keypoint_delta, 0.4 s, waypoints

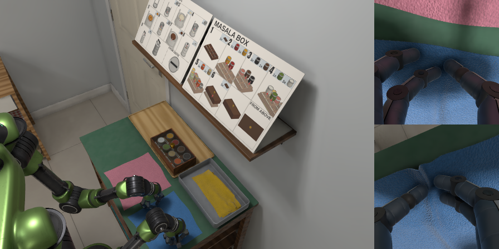R -56 1327 557, -2 100 -1, -95 -2 -31, 10, tips 0 -19 144, 12 6 144, -12 10 144. L -165 1324 728, -1 100 -1, 82 1 58, 15, tips 0 17 147, 12 -28 146, -12 -1 147. Base. Camera 1343, 0 72 69, 100 0 0

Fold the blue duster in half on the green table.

R499504499490499497509499503t500504499i500496500m500496499 L499504499485499491509499508t500489499i500500500m500500500 B500500500
